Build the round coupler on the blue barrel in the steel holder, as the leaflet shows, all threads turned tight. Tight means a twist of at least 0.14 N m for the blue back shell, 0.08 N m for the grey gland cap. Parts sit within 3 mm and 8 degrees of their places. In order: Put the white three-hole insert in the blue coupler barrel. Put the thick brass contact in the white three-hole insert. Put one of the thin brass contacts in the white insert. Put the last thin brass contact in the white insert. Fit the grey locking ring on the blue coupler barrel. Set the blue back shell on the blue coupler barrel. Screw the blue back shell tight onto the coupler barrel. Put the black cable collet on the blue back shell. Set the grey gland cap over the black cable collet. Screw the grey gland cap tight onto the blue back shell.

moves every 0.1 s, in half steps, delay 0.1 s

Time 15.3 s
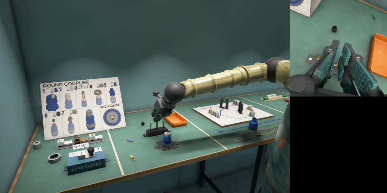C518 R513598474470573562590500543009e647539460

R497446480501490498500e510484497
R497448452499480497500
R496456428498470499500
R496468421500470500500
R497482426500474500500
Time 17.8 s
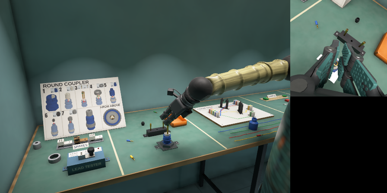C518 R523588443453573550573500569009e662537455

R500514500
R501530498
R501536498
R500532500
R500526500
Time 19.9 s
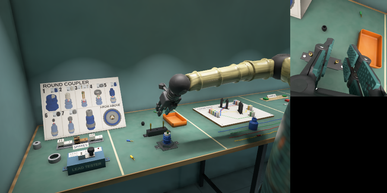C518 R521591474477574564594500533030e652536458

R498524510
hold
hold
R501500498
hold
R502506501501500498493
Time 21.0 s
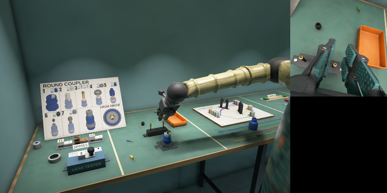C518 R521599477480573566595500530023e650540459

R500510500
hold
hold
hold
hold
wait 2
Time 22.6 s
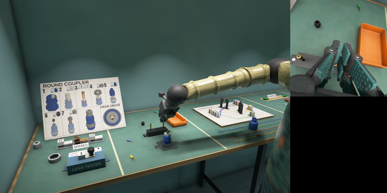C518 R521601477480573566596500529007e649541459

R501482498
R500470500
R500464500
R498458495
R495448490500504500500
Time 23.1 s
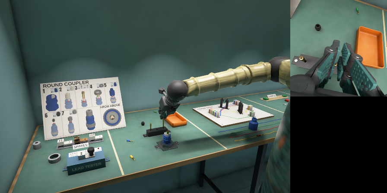C518 R522596477480573566596500529007e650539459

R492444471500508500500
R487444446500512500500e465480508
R484452431500514500500e447486509
R482464431501514498500
R485482438501510498500
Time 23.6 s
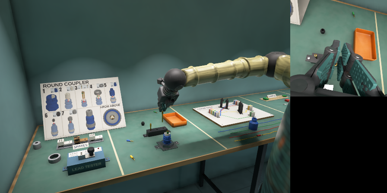C518 R519582467485573567598501522007e643533460

R489498451500508500500
R493502469
R496502488
R499500497
hold
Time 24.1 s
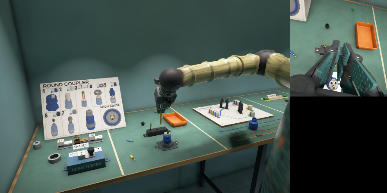C518 R517580456489573568599500516007e634532461

hold
R516500481
R532502461
R536502458
R528502466
R514510480
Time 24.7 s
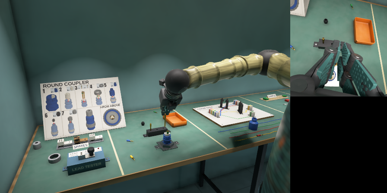C518 R522580449489573568599500516007e637532461

R505516491
R501518496
R501518498
R500518500
R498516499
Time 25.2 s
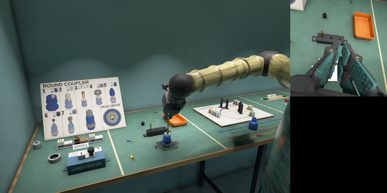C518 R524584447489573568599500516007e637533461

R498512499
R500510500e498514499
R501506498
hold
hold
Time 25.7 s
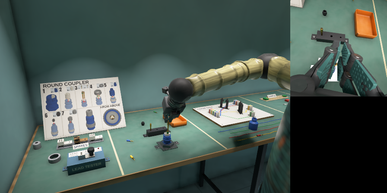C518 R524588447489573568599500516007e637536461

R498514499
R500530500
R500536500
R500534500
R499526497
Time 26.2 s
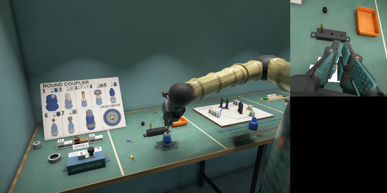C518 R524593447489573568599500516007e637538461

R499518497500500500510
R501510498
R500504500
hold
hold
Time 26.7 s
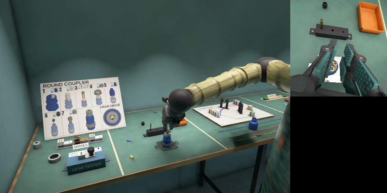C518 R524597447489573568599500516017e636540461

hold
R498470499500498500513
R493446506500494500500
R469450529496478499500
R446472556494460498500e539486494
R436490570496448499500e546500492
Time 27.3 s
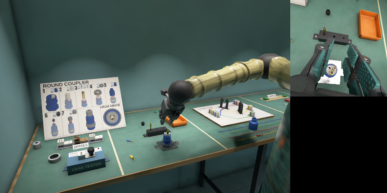C518 R521589449484574566597500523030e639535461

R438504566497444501500e546508492
R443510559501448503500e534508494
R449520553505454504500e527514496
R464532537505468504500
R481538521503480503500
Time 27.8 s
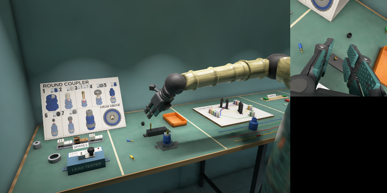C518 R505590467457574552576500565030e647536459

R493522506
R498508499501496503500
hold
hold
R500500500
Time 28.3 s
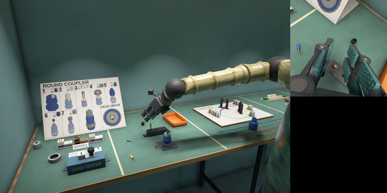C518 R503595469451572548570500571030e649539459

hold
R500504500500500500493
R503514503
R504520506
R503518503
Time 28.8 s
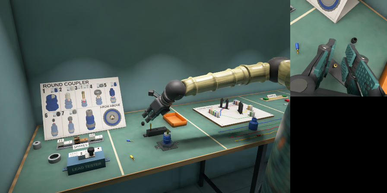C518 R503597470451572548570500571023e649540459

R500516500
R500514500
R500510500
hold
hold
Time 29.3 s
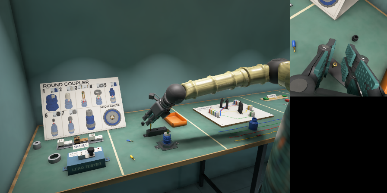C518 R503601471451572548570500571023e649541459

hold
R499500497500500500477
hold
hold
hold
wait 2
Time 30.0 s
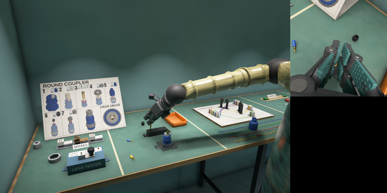C518 R503601470451572548570500571007e649541459

R500492500
R500482500
R500470500
R500460500
R500452494501498498500
R503444482499494497500e510480497
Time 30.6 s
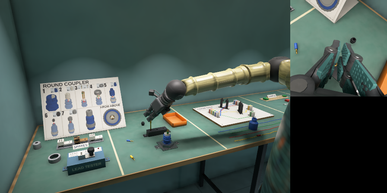C518 R504595471450572548570500571007e650539459

R509440461498486499500e522486493
R516444436500478500500
R520456422500474500500
R518470419500476500500
R514486430500480500500
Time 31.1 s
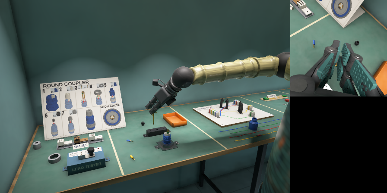C518 R507581458444573541558499581007e656534457

R511502449497486501500
R508506469497492501500
R503504486
hold
hold
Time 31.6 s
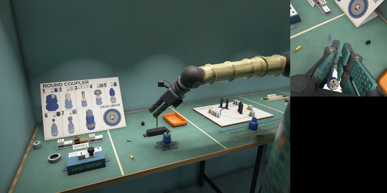C518 R510580446440572534549500587007e660533456

hold
R522500498
R545500496
R547500495
R535504499
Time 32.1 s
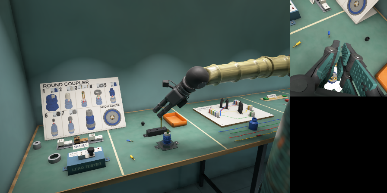C518 R516580445440572534549500587007e666533454

R515512499
R504516500
R501518498
R501518498
R500516500
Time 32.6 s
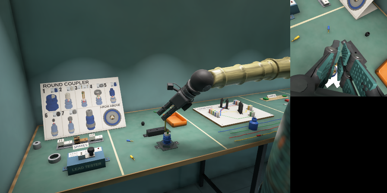C518 R519584445440572534549500587007e671535452

R500514500
R499512497e502512501
R499510497
R498506499
hold
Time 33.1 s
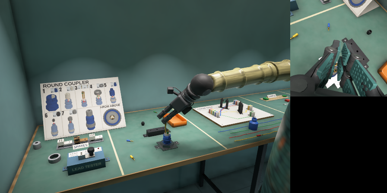C518 R520588445440572534549500587007e671537452

hold
hold
R500514500
R501528498
R501532498
R501532498
